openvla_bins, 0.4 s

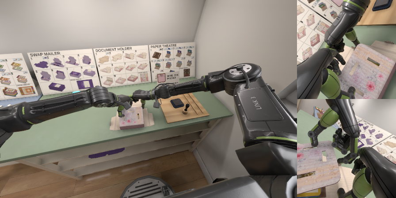R -93 38 624, -46 62 64, -85 -50 -14, 44, tips 13 5 115, 15 85 117, 6 44 74, -10 40 66, -21 39 59. L -123 68 568, 1 72 70, -39 65 -66, 40, tips 14 -9 116, 15 -84 117, 6 -44 74, -10 -40 66, -21 -39 60. Base. Head -12 44. Camera 1315, 0 -72 -70

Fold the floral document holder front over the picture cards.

191 139 117 155 186 123 107 129 130 128 128 128 128 128 128 128 128 128 128 128 128 128 123 144 154 72 99 121 105 128 128 128 128 128 128 128 128 128 128 128 128 128 128 128 128 128 128 128 128
